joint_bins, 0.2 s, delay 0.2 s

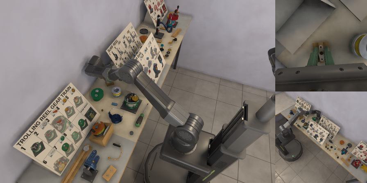R joints 11 67 42 -17 82 -56, 696 -252 834, -22 -25 -94, -75 66 0, 16. Torso joints 394. Base. Camera 150 523 1822, 24 -59 -77, -92 -38 0

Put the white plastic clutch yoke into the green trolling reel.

124 108 151 125 123 117 0 128 128 128 128
